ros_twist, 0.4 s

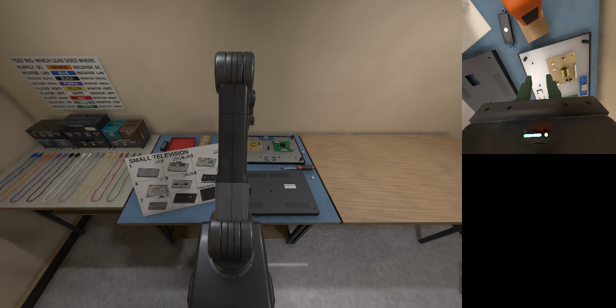R 646 -84 190, 0 0 -100, 98 -21 0, 29. Base. Head 0 45. Camera -86 0 757, 71 0 -71, 0 -100 0

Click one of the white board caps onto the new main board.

twist: {linear: {x: -0.139, y: 0.243, z: 0.010}, angular: {x: 0.00, y: 0.00, z: 0.14}}
gripper: {position: 0.029}
cmd_vel: {linear: {x: 0.000, y: 0.000}, angular: {z: 0.000}}
head: {pan: 0.00, tilt: 0.00}
